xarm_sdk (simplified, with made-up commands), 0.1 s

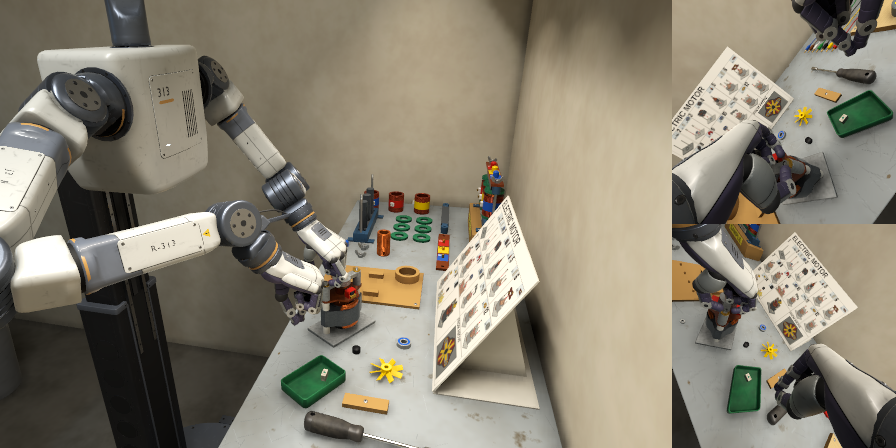R 441 -203 178, -2 -1 -100, 86 50 -2, 0, tips 13 38 123, 19 48 125, 7 44 68, -10 41 61, -21 40 55. L 439 -14 134, 2 7 -100, -95 31 0, 4, tips 18 -33 106, 18 -62 108, 6 -43 72, -10 -40 63, -22 -40 56. Base. Camera 668 -846 644, -22 89 -39, 97 24 -1
right.set_servo_cartesian([441.1, -202.5, 178.1, -178.8, 0.0, 120.3])
right.set_gripper_position(0)
right.move_thumb(12.6, 38.4, 123.1)
right.move_index(19.2, 48.3, 124.8)
right.move_middle(6.5, 43.7, 68.4)
right.move_ring(-9.9, 41.0, 60.5)
right.move_little(-21.1, 39.7, 54.7)
left.set_servo_cartesian([439.4, -13.7, 134.1, -179.9, 4.4, -108.1])
left.set_gripper_position(38)
left.move_thumb(17.7, -33.1, 106.0)
left.move_index(17.8, -61.8, 108.3)
left.move_middle(6.3, -43.1, 71.7)
left.move_ring(-9.8, -39.6, 62.6)
left.move_little(-21.9, -39.5, 55.7)
base.move(0.0, 0.0, 0.0)

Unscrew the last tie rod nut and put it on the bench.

right.set_servo_cartesian([441.3, -201.8, 178.0, -178.7, 0.0, 120.3])
right.move_thumb(14.4, 41.8, 122.1)
right.move_index(19.2, 51.0, 124.7)
right.move_middle(6.5, 43.7, 68.3)
right.move_ring(-10.1, 41.3, 61.0)
right.move_little(-20.6, 39.7, 54.5)
left.set_servo_cartesian([440.5, -14.4, 134.5, -180.2, 3.9, -136.1])
left.set_gripper_position(42)
left.move_index(17.6, -61.6, 108.1)
left.move_middle(6.3, -43.2, 73.2)
left.move_ring(-10.1, -40.1, 64.4)
left.move_little(-21.4, -39.6, 57.0)
